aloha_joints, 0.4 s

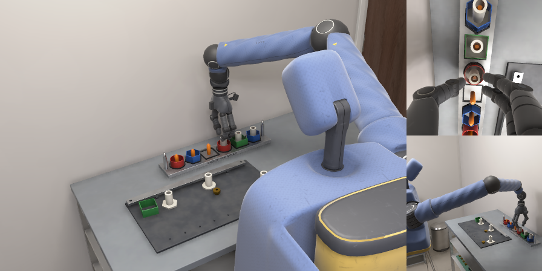R joints 112 16 -124 73 -71 29 -43, 933 -127 894, -3 0 -100, -99 -14 3, 34, tips 0 -29 177, 15 27 178, -15 27 178. Torso joints 561. Base. Camera -563 487 1822, 82 -29 -50, -36 -93 -6
[1.963, 0.286, -2.170, 1.268, -1.235, 0.515, -0.758, 0.23, 0.000, -0.029, 0.177, 0.015, 0.027, 0.178, -0.015, 0.027, 0.178, 0.561, 0.000, 0.000, 0.000]

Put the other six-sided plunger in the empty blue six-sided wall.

[1.992, 0.274, -2.115, 1.392, -1.239, 0.489, -0.615, 0.23, 0.000, -0.030, 0.176, 0.015, 0.028, 0.178, -0.015, 0.028, 0.178, 0.562, 0.000, 0.000, 0.000]
